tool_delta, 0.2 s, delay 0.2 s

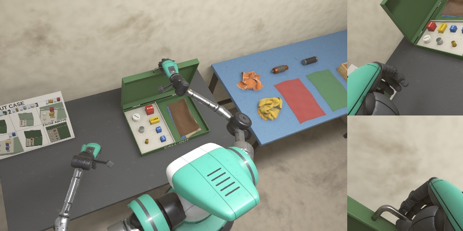R 79 1247 1112, -28 72 63, -30 -69 66, 2, tips 15 38 124, 20 54 125, 4 55 125, -13 56 122, -27 54 110. L -196 1295 582, 0 100 1, -8 1 -100, 62, tips 15 -9 124, 21 -85 125, 4 -85 125, -13 -86 122, -28 -88 109. Base. Camera 1637, 10 83 54, 99 -12 0

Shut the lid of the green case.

R500461471501500500498t500509497i500497498m500499499r500499500l500500500 L500500500500500500499t500500500i500500500m500500500r500500500l500500500 B500500500
